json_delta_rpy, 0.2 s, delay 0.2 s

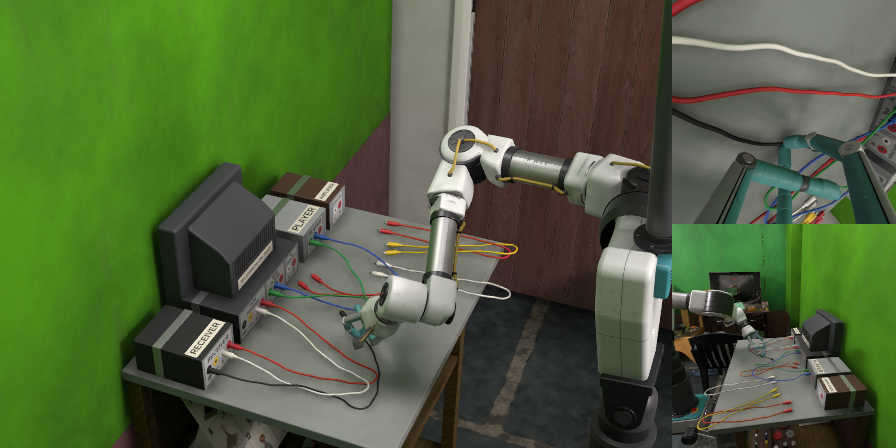R 569 -64 8, 46 -42 -78, 58 -53 62, 31, tips 0 53 154, 4 3 198, -5 4 199. Base. Camera -83 1517 1454, 34 -76 -56, -92 -40 -1

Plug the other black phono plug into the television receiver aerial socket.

{"arm": {"position": {"x": -6.7, "y": 5.6, "z": 3.5}, "rotation": {"roll": 0.3, "pitch": 0.0, "yaw": 0.5}, "middle": {"middle_x": 2.5, "middle_y": 0.0, "middle_z": 0.3}}}
